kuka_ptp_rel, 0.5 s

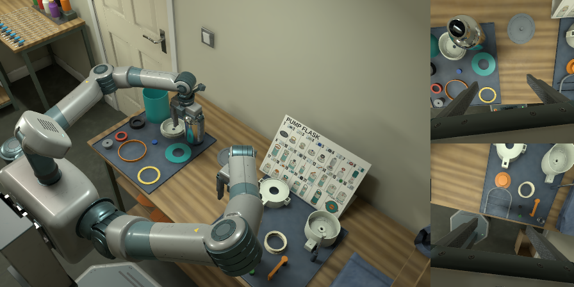R joints -12 124 15 123 119 -72 37, 435 -418 318, 0 0 -100, 0 -100 0, 128. L joints 96 12 -86 81 94 -96 70, 648 -3 253, 0 0 -100, 1 -100 0, 128. Torso joints 714. Base. Camera -166 -789 1393, 54 42 -73, 63 -78 1

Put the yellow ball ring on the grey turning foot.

R: PTP_REL {A1 -0.01, A2 -0.10, A3 -0.08, A4 -0.02, A5 -0.08, A6 0.01, A7 -0.06}
L: PTP_REL {A1 -7.36, A2 10.80, A3 -3.45, A4 22.19, A5 -6.25, A6 5.45, A7 21.52}
L: GRIP(118.0)
